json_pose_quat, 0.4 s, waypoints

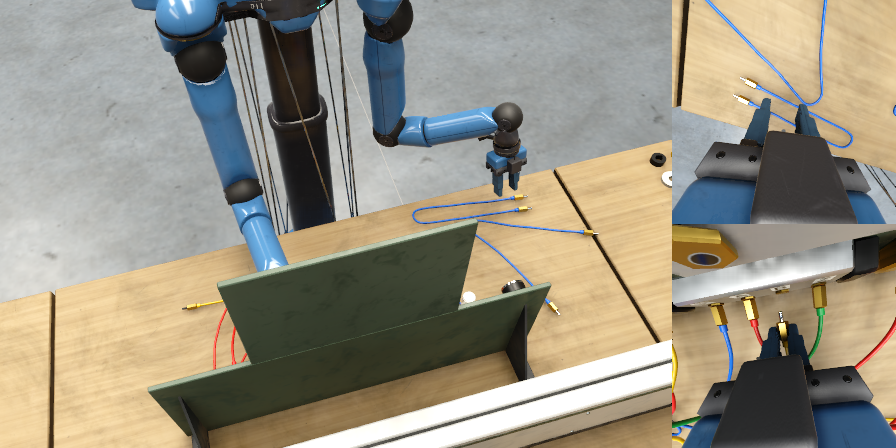R 592 -162 68, 34 0 -94, 1 -100 0, 15. L 297 491 133, 26 4 -96, 18 -98 0, 37. Base. Camera 1206 -140 1473, -57 10 -82, 24 97 -6
{"right": {"position": [0.592, -0.162, 0.068], "rotation": [0.000, -0.985, -0.003, -0.172], "gripper": 0.015}, "left": {"position": [0.297, 0.491, 0.133], "rotation": [0.011, -0.987, -0.088, -0.132], "gripper": 0.037}, "base": [0.000, 0.000, 0.000]}

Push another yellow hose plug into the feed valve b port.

{"right": {"position": [0.602, -0.167, 0.069], "rotation": [0.002, -0.984, -0.004, -0.176], "gripper": 0.000}, "left": {"rotation": [0.010, -0.987, -0.086, -0.135]}}
